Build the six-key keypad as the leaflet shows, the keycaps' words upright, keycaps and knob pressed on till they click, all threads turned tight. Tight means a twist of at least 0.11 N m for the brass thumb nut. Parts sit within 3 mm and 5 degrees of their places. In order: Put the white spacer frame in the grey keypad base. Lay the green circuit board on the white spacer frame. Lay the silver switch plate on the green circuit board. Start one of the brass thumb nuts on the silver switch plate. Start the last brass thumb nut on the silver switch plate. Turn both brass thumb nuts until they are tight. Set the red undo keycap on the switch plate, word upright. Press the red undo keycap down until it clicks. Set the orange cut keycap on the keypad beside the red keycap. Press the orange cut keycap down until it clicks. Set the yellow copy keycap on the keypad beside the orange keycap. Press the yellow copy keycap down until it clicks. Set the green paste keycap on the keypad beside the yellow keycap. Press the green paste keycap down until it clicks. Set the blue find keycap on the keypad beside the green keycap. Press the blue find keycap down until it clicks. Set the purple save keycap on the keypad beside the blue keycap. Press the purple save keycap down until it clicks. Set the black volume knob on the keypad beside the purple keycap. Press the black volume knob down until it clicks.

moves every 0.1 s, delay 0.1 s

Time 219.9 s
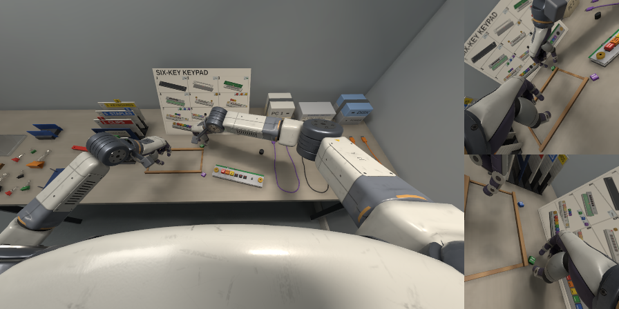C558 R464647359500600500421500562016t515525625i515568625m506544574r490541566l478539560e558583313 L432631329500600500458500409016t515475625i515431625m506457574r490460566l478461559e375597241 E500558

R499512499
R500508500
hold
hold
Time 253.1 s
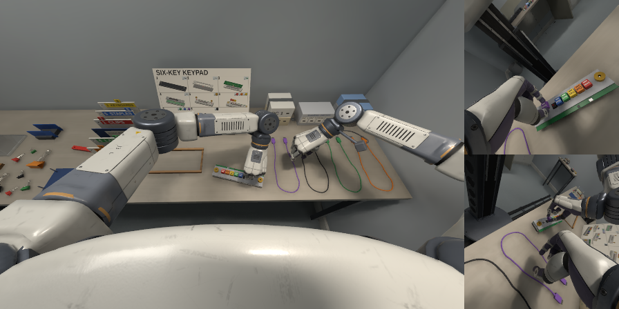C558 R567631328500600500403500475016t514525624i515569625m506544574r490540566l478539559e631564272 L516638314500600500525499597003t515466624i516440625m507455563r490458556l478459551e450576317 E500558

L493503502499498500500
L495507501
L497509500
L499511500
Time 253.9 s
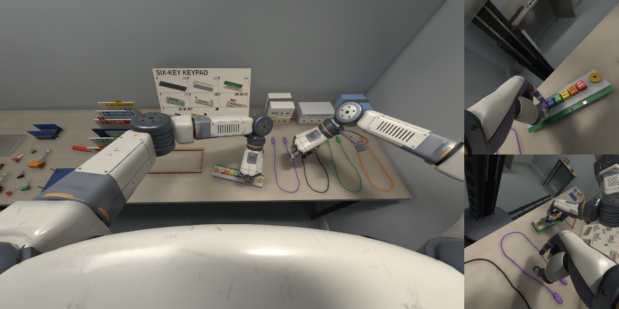C558 R567631328500600500403500475016t514525624i515569625m506544574r490540566l478539559e631564272 L513643315500600500523500597003t515466624i516440625m507455563r490458556l478459551e448578316 E500558

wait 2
Lt501493498i501506498
Lt500501500i500501500
Lt500502500i500498500
Lt500504500i500496500
Lt500507500i499493500m500500502r500501502l500501502
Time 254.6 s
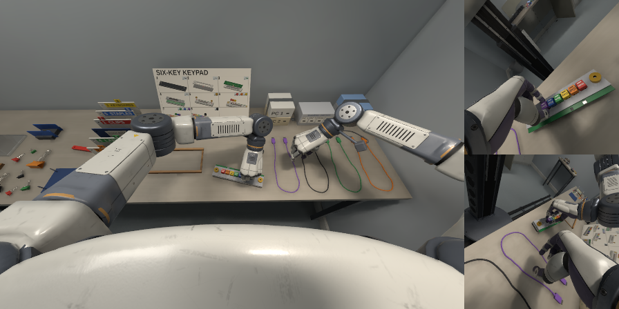C558 R567631328500600500403500475016t514525624i515569625m506544574r490540566l478539559e631564272 L513643315500600500523500597007t515469624i516438625m507455563r490458556l478459551e448578316 E500558

Lt500507500i499493500m500503504r501503503l500501504
Lt500504500i499496500m500501507r500501506l500501503
L500500500i500499500m500500504r500501504l501501505
L500499500m500500503r500500503
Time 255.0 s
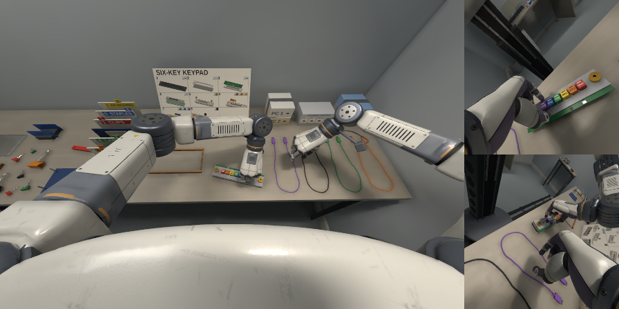C558 R567631328500600500403500475016t514525624i515569625m506544574r490540566l478539559e631564272 L513644315500600500523500597016t515475624i515431625m507457569r490460561l478460555e448578316 E500558

L500496500m500500502r500500502l501501504
L501492501m500500502r500500502l500500502
L501489504m500500502r500500502
L502490507m500500502r500500502
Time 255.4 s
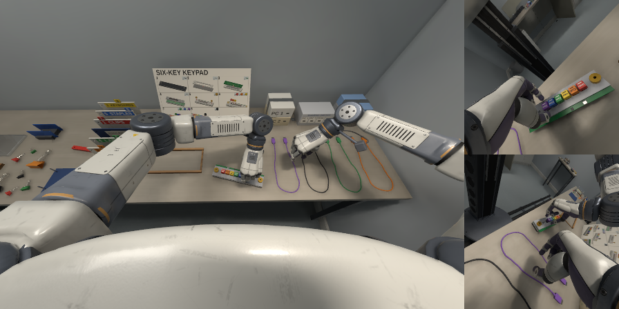C558 R567631328500600500403500475016t514525624i515569625m506544574r490540566l478539559e631564272 L514641315500600500523500597016t515475624i515431625m507457571r490460564l478461559e448577316 E500558

L504494512m500500502r500500502
L504498513m500500502
L504500511
L502501507m499499502
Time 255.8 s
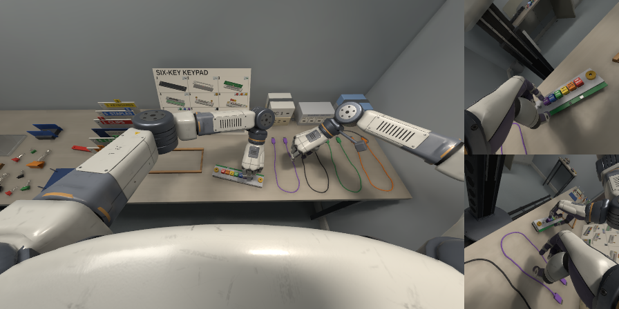C558 R567631328500600500403500475016t514525624i515569625m506544574r490540566l478539559e631564272 L515640320500600499522501597016t515475624i515431625m507458573r490460566l478461559e451576316 E500558

hold
Lm500499501
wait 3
L499501500500499501500
L499503500
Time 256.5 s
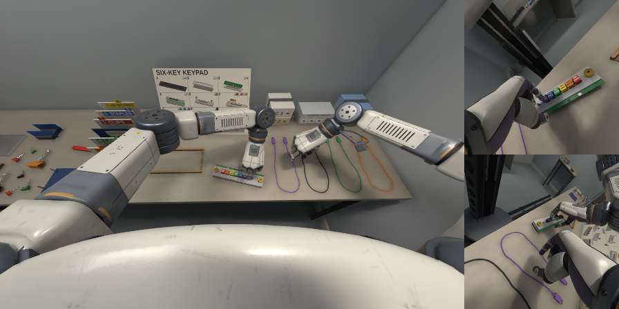C558 R567631328500600500403500475016t514525624i515569625m506544574r490540566l478539559e631564272 L515640321500600500522500597016t515475624i515432625m507457574r490460566l478461559e451576316 E500558

L499505500e500500500
L500506499501500500500e500499501
L500507500
L500510500
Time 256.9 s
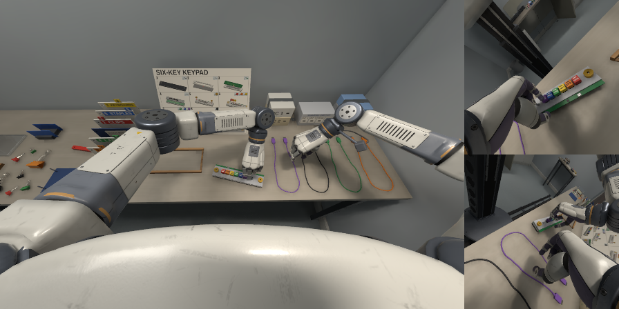C558 R567631328500600500403500475016t514525624i515569625m506544574r490540566l478539559e631564272 L515640320499600500522500598016t515475624i515433625m507457574r490460566l478461559e452575317 E500558

L500513501
L500514501
L500514502i499497501
L500515502i499496502
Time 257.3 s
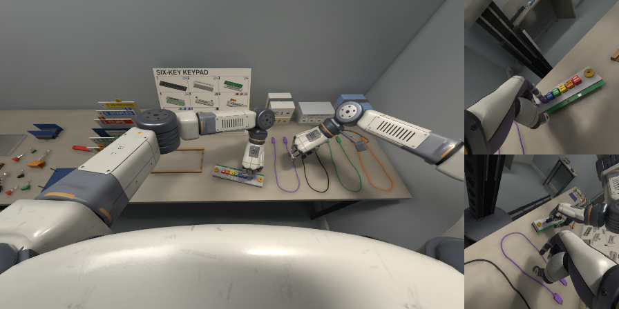C558 R567631329500600500403500475016t514525624i515569625m506544574r490540566l478539559e632564272 L515641321499600499522501598015t515475624i516435624m507456574r490460566l478461559e453576317 E500558

Li499495502
Li499494503
hold
Li498493503
Li498492502
R498501504t501498500i500502500 L500514503i498491502
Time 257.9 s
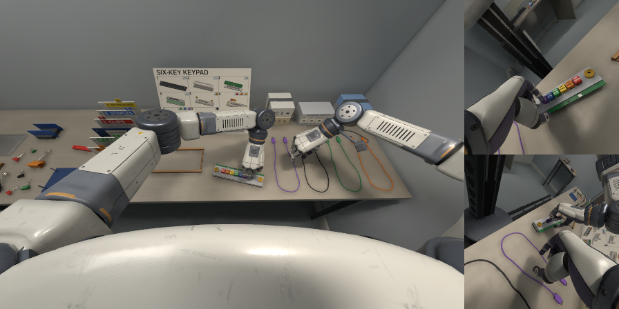C558 R567631329500600500403500475016t514525624i515569625m506544574r490540566l478539559e632564273 L515641321499600499522502598014t515475624i515435625m507456574r490460566l478461559e453576317 E500558

R493501508 L500510502i498490502
R483501516e490502518 L500503502
R470501525 L498493502501499499500i498490502
R458503532 L493482502501496499500
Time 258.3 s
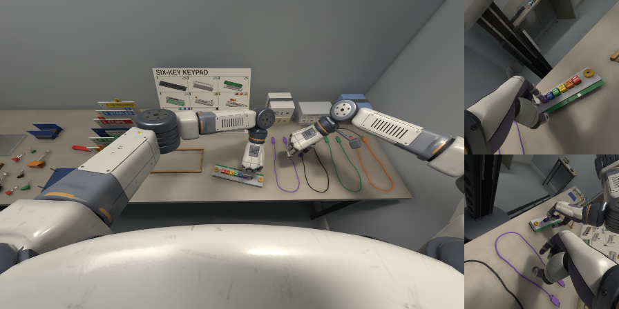C558 R561631333500600500403500475019t515523624i515570625m506544574r490540566l478539559e627565278 L514640321499600499522501598018t515475624i514428627m507456574r490460566l478461559e451575317 E500558

R449507537 L486470502501492499500i500499500
R448513537 L477465503501489499500i501505499
R451520535e458514539 L470465505500486500500i501506499e457483504
R461521528 L466465506500483500500
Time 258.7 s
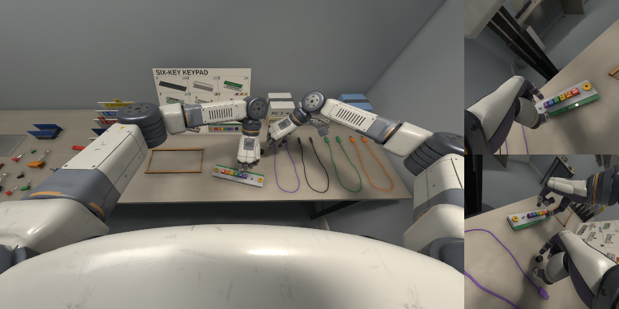C558 R541636348500600499403500475019t515523624i515570625m506544574r490540566l478539559e612572295 L507627322500600500508500600017t515475624i515429626m507456574r490460566l478461559e438570319 E500558

R474516520 L465466506500482500500
R486509510 L464470505500482500500
R495504503 L464477505499482500500
L464488505499482500500e457493488
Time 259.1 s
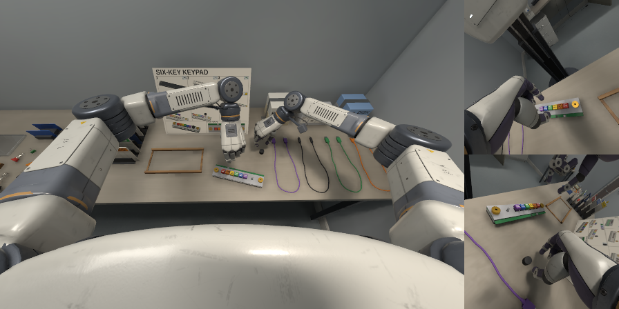C558 R534640353500600500403500475019t515523624i515570625m506544574r490540566l478539559e605574300 L493615324500600501483499599017t515475624i515431626m507456574r490460566l478461559e420565316 E500558

L464500506500482500500
L463514506500482500500
L463525506500482500500
L465531505499483500500
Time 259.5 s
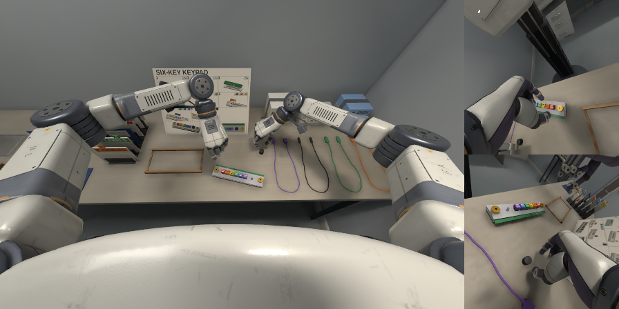C558 R534641353500600500403500475019t515523624i515570625m506544574r490540566l479539559e605574300 L478619326500600500459500591017t515475624i515431626m507456574r490460566l478461559e403567309 E500558

L469531505500485500500
L475527504500487500500
L484519503500491500500e487503490
L491511502
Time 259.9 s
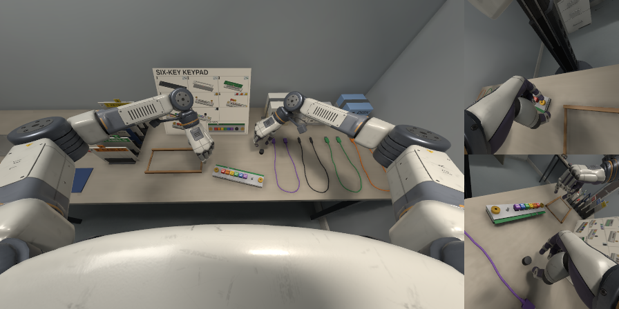C558 R534641353500600500403500475019t515523624i515570625m506544574r490540566l478539559e605574300 L468630328500600500444500583017t515475624i515431626m507456574r490460566l478461559e394570302 E500558

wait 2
L500500500
hold
R500501500
R501503498
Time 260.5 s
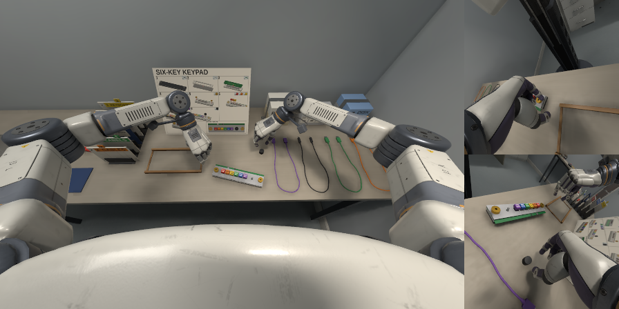C558 R534640353500600500403500475019t515523624i515570625m506544574r490540566l478539559e605574300 L467631328500600500443500582017t515475624i515431626m507456574r490460566l478461559e394570302 E500558

R502505495
R503510492
R503514491
R503517494
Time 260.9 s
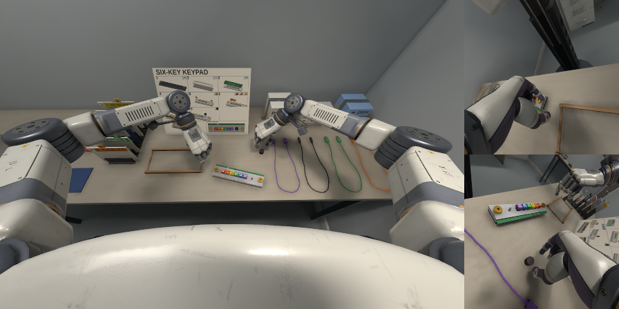C558 R535643351500600500403500475019t515523624i515570625m506544574r490540566l478539559e606576299 L467631328500600500443500582017t515475624i515431626m507456574r490460566l478461559e394570302 E500558

R501517497
R500513499
R500509500
hold
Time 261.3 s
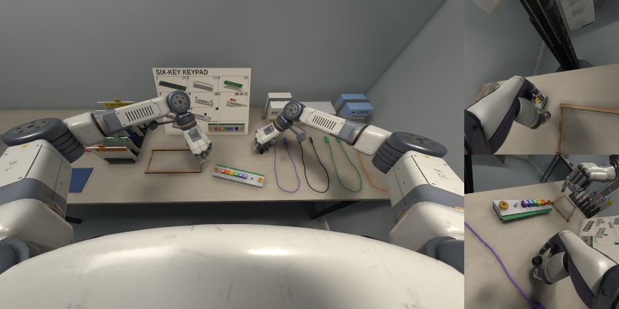C558 R535649349500600500403500475019t515523624i515570625m506544574r490540566l478539559e605578298 L467631328500600500443500582017t515475624i515431626m507456574r490460566l478461559e394570302 E500558

hold
hold
Rt500505500i500495500
Rt500512500i501489500
Ri501489500
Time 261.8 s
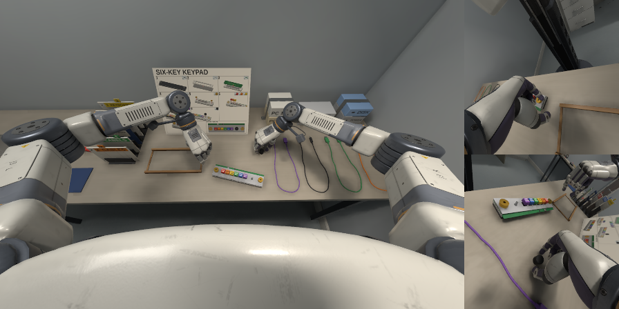C558 R535649350500600500403500475015t515526624i515568625m506544574r490540566l478539559e605579298 L467631328500600500443500582017t515475624i515431626m507456574r490460566l478461559e394570302 E500558

Rt500504499i500496499
Rt501507497i501492497m500500497r500500498l500500498
Rt501513495i502488495r500500497l501500497
Rt501513496m500500497r500500497
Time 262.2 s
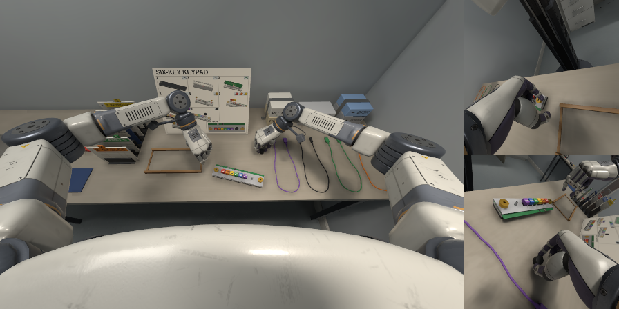C558 R535649350500600500403500475008t515530624i516563625m506544572r490540565l478539558e605579298 L467631328500600500443500582017t515475624i515431626m507456574r490460566l478461559e394570302 E500558

R500497500i502488496m500500497r500500497l501501497
R499493499501499500500m500500497r500500497
R496486494501495500500m500500497r500500497l500500498
R493481486500488500500m500500497r500500497l500500498e502489503
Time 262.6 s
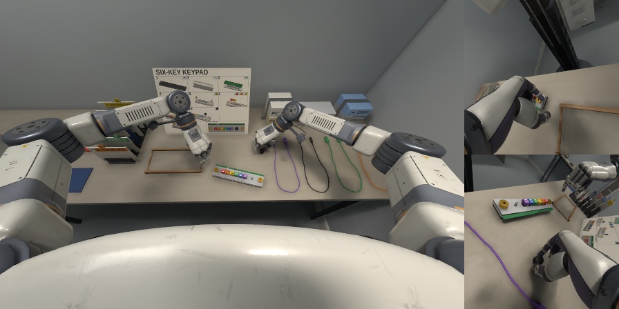C558 R535648349500600501404500474007t515531624i516562625m506544569r490540561l479540555e606578298 L467631328500600500443500582017t515475624i515431626m507456574r490460566l478461559e394570302 E500558

R487476474500478500500e498488507
R481476463500468500500m500500497r500501497l500501498e493490510
R475480453500460500500e486495513
R473487449499456500500e480499515
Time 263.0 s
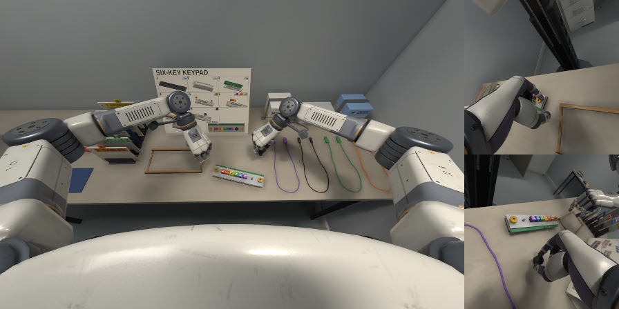C558 R529639338500600501417500444007t515531624i516562625m506544565r490541558l479540552e604574301 L467631328500600500443500582017t515475624i515431626m507456574r490460566l478461559e394570302 E500558

R473493449499456499500m500501498r499501499l500501499e475500517
R476498454499460499500e473502516
R481501463499468500500e476503513
R487503475499478500500t502513497r500502499
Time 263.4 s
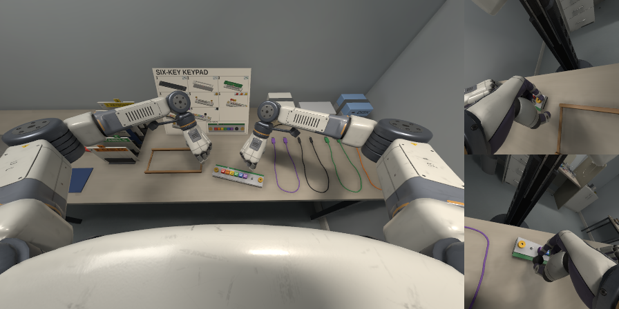C558 R519636319500600501461501408008t515531624i516562625m506545563r490542556l478542551e595574307 L467631328500600500443500582017t515475624i515431626m507456574r490460566l478461559e394570302 E500558

R493504487500489500500
R498504495500496500500
hold
R500501500
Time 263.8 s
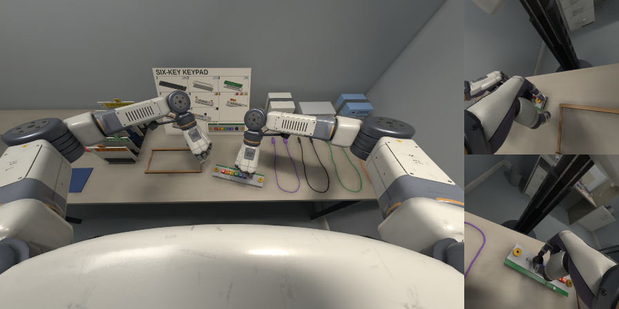C558 R517638314500600501475501403008t516531624i516563625m506545563r490543556l478542551e592575308 L467631328500600500443500582017t515475624i515431626m507456574r490460566l478461559e394570302 E500558

hold
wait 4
R501499500
R502499499
R505498499
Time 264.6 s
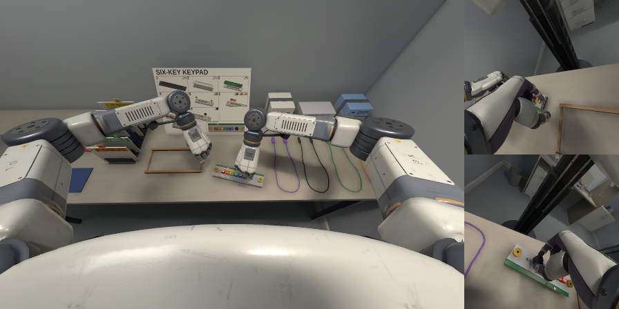C558 R517638314500600500474500403008t516531624i516563625m506545563r490543556l478542551e592575308 L467631328500600500443500582017t515475624i515431626m507456574r490460566l478461559e394570302 E500558

R506499498
R507502498
R507505498
R505509499
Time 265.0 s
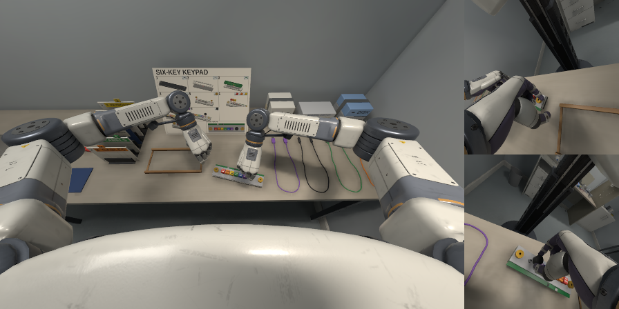C558 R519638313500600500474500403008t516531624i516563625m506545563r490543556l478542551e595575307 L467631328500600500443500582017t515475624i515431626m507456574r490460566l478461559e394570302 E500558

R503510499
R501511500
R500510500
R500507500
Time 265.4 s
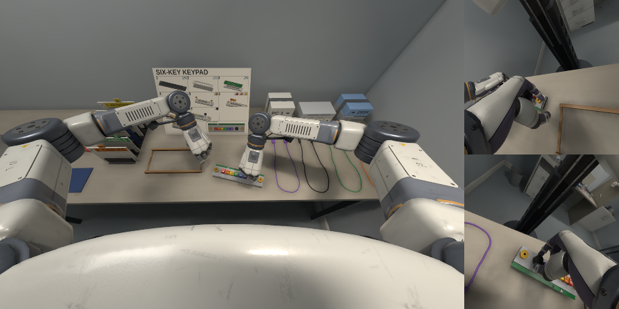C558 R521642313500600500474500403008t516531624i516563625m506545563r490543556l478542551e595577306 L467631328500600500443500582017t515475624i515431626m507456574r490460566l478461559e394570302 E500558

R500504500
R500502500
hold
hold
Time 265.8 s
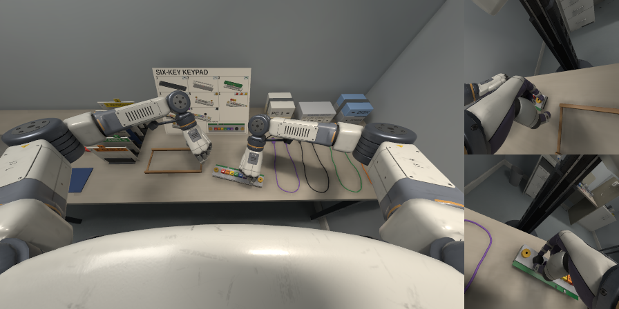C558 R521643313500600500474500403008t516531624i516563625m506545563r490543556l478542551e594578306 L467631328500600500443500582017t515475624i515431626m507456574r490460566l478461559e394570302 E500558

Rt500507498i500494498
Rt499500500i500500501
Rt500498500i500502500
Rt500497500i500503500
